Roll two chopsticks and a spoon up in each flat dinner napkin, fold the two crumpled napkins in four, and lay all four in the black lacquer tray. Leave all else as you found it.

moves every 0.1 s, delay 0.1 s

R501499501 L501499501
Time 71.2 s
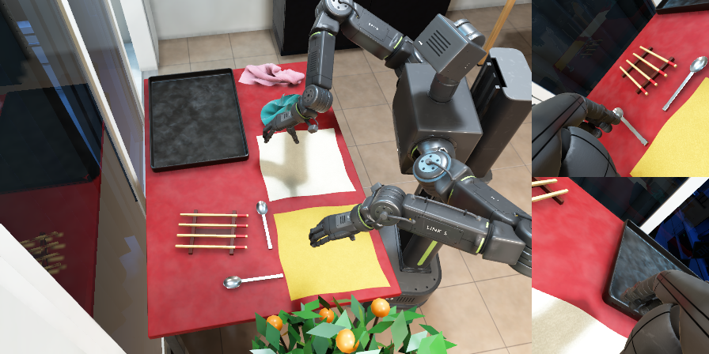C554 R507761480500600500400500507081t513490603i518589604m503590605r489590602l476588586e547687547 L536740381500600500600500493081t513510603i518411604m503410605r489410602l476412586e628692349

R501500500
R503501499497502498500
R506504496493505494500e499502500
R509506492488509490500e499502501
R512508487483513485500e499502500
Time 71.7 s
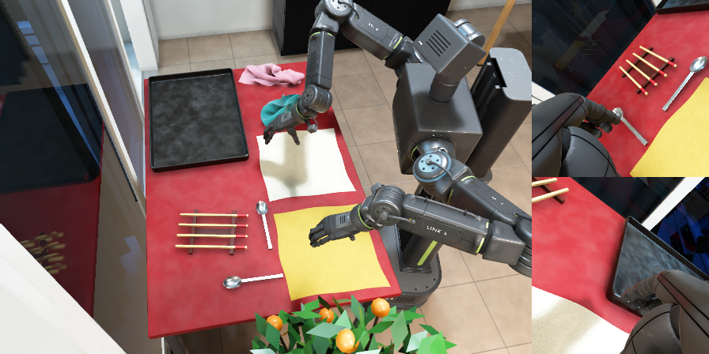C554 R509762478505600493401506511081t513490603i518589604m503590605r489590602l476588586e546687547 L536740381500600500600500493081t513510603i518411604m503410605r489410602l476412586e628692349

R515508481478517480500e498504500
R516506475473522476500e498505501
R516501468468528472500e498506501
R513494463463535468500e498507502
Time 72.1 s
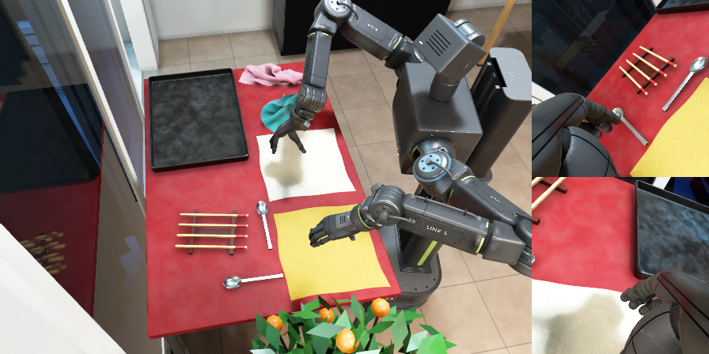C554 R515764469525589461411537528081t513490603i518589604m503590605r489590602l476588586e546688547 L536740381500600500600500493081t513510603i518411604m503410605r489410602l476412586e628692349

R507485458459541464500e497508502
R497475455456547460500e497509503
R484465456453553457500e497509503
R469456460451558453500e497510503
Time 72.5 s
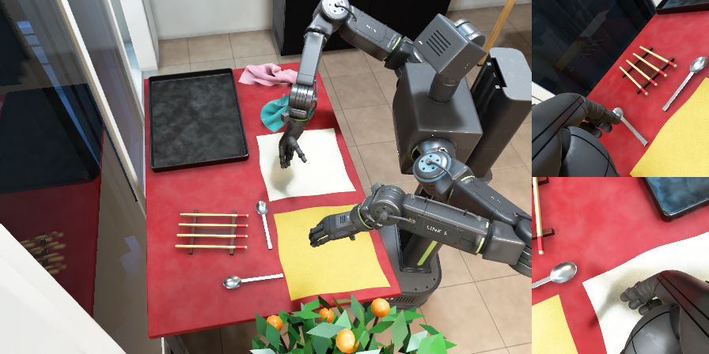C554 R514756452521544412458585532081t513490603i518589604m503590605r489590602l476588586e545691547 L536740381500600500600500493081t513510603i518411604m503410605r489410602l476412586e628692349

R454449467449560452500e496512502
R442444474447559452500e494515500
R434442481447556455500e492518497
R429445490447553458500
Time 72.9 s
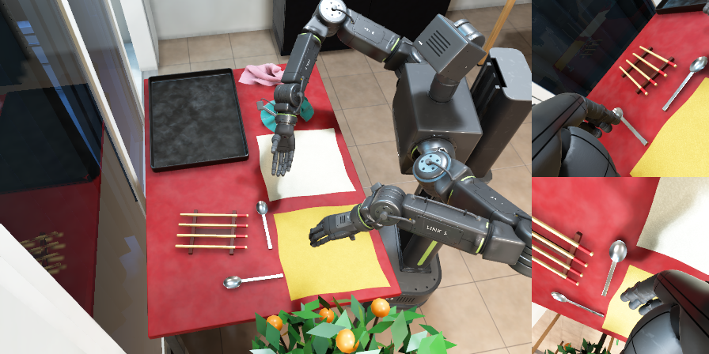C554 R494736441462488408519596480081t513490603i518589604m503590605r489590602l476588586e543695547 L536740381500600500600500493081t513510603i518411604m503410605r489410602l476412586e628692349

R428454502450553460500e490521490
R429470515454553459500e490522488
R434490528460553456500e491522488
R443512536465552453500e491524488
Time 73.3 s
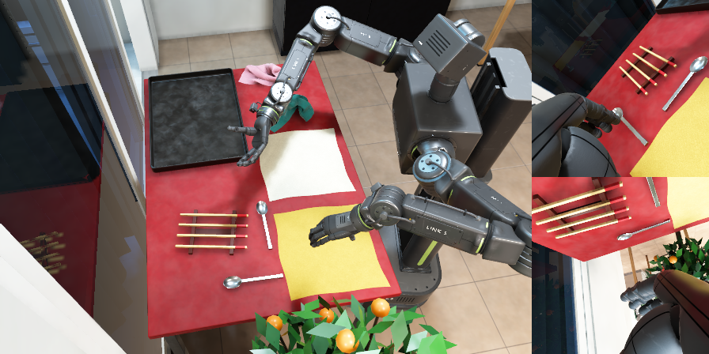C554 R468724446410483461524554420081t513490603i518589604m503590605r489590602l476588586e540702543 L536740381500600500600500493081t513510603i518411604m503410605r489410602l476412586e628692349

R456529541470550450500e492525489
R469541543475546448500e493525490
R482547543478541447500e494523491
R493547541480536448500e496522494
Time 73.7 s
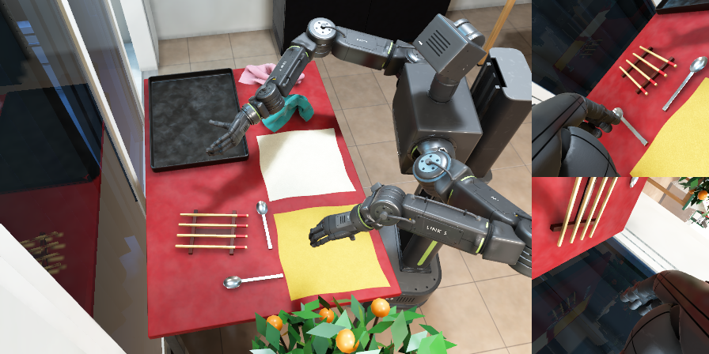C554 R454737462408537513493518402081t513490603i518589604m503590605r489590602l476588586e537710540 L536740381500600500600500493081t513510603i518411604m503410605r489410602l476412586e628691349

R503544537482530450500e497522496
R512539530483523452500
R518533522483517455500
R522526514483512459500
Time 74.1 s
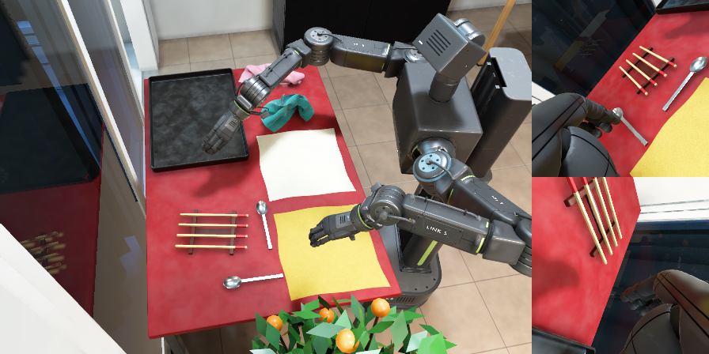C554 R458753473450584523470508405081t513490603i518589604m503590605r489590602l476588586e536717539 L536740381500600500600500493081t513510603i518411604m503410605r489410602l476412586e628691349

R523518508483508464500
R522512504485505469500
R520506502487503475500
R516503500489502481500e500505499
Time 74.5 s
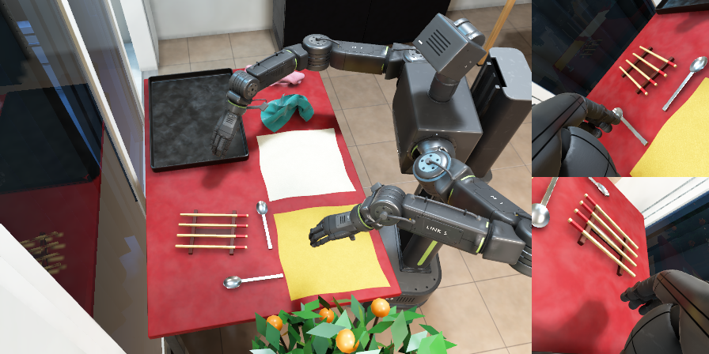C554 R467759474488599508465503407081t513490603i518589604m503590605r489590602l476588586e536722539 L536740381500600500600500493081t513510603i518411604m503410605r489410602l476412586e628691349

R512500500492501487500
R507500501495500492500
hold
hold
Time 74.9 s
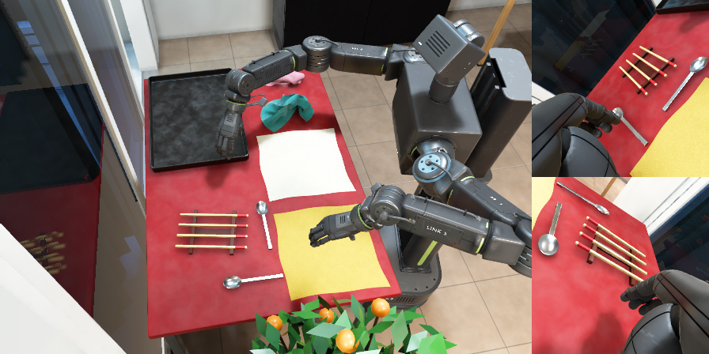C554 R470760474500600500464500407081t513490603i518589604m503590605r489590602l476588586e536723539 L536740381500600500600500493081t513510603i518411604m503410605r489410602l476412586e628692349

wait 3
R502499501
R502498501
hold
hold
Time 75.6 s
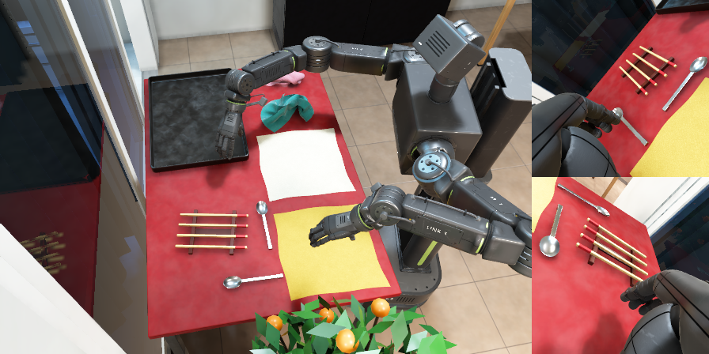C554 R470760474500600500464500407081t513490603i518589604m503590605r489590602l476588586e536722539 L536740381500600500600500493081t513510603i518411604m503410605r489410602l476412586e628692349

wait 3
Ri501500500r500487501l500496502
Ri502500500m501500500r500463494l502476506
Rm502500500r502448471l505451493
Rr502460455l506451469
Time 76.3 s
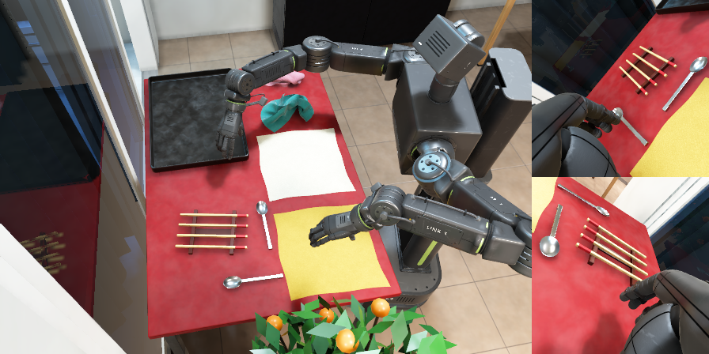C554 R470760474500600500464500407081t513490603i519589604m504590605r489551594l478560591e536722539 L536740381500600500600500493081t513510603i518411604m503410605r489410602l476412586e628692349

Rr502482462l504473462
Rl501494472
Rr500500495l500500491
Rl501500498
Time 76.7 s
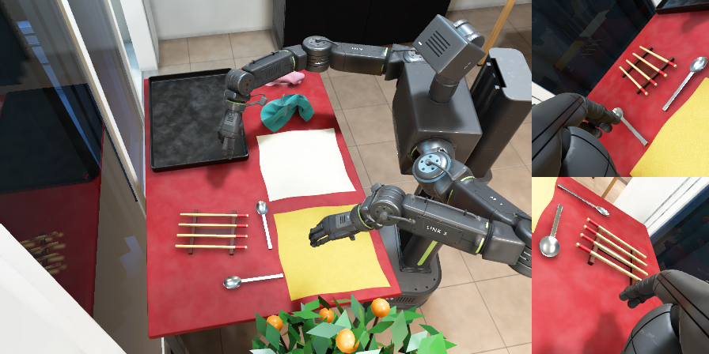C554 R470760474500600500464500407081t513489603i520589604m505590605r491533556l482532553e536722539 L536740381500600500600500493081t513510603i518411604m503410605r489410602l476412586e628692349

Rr500501499l500500498 L500500500
Rl500500498 L497501500501503500500
L491503499502506499500e487514489
Rl500500499 L483506499504510499500e477524484
L475510499505515499500e467533480
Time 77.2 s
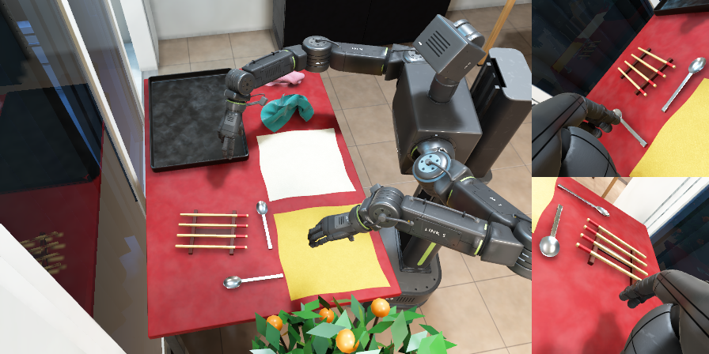C554 R470759474500600500464500407081t513489603i520589604m505590605r492534556l482532551e536722539 L534740381501600502599499489081t513510603i518411604m503410605r489410602l476412586e625696346

R501500501 L468515502506520498500e458540479
L462520509506526498500e446546481
L456525517506531498500e432546487
L452528528505536499500e423545494
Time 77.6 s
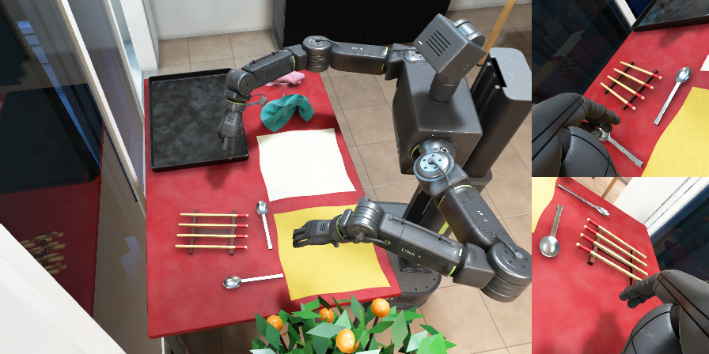C554 R470760474500600500464500407081t513489603i520589604m505590605r492534555l482533550e536722539 L523746382505600508594498465081t513510603i518411604m503410605r489410602l476412586e608710340

L449529539504541500500e416543503
L450528550503544501500e410537515
L452525559502546503500e409527526
L456520565500547505500e412516536
